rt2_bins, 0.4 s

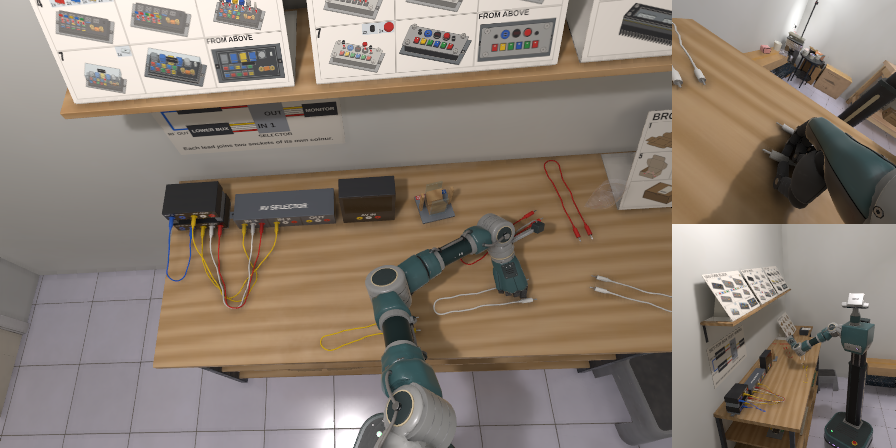R -81 -627 -4, -19 -15 -97, -60 80 0, 0, tips 17 35 106, 19 56 108, 6 43 73, -10 40 65, -21 39 59. Base. Camera 106 -123 1276, 25 -34 -91, -90 -42 -10

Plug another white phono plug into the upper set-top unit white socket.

0 128 127 157 127 130 128 254 128 129 128 128 128 128 128 128 126 128 128 126 129 129 127 128 128 128
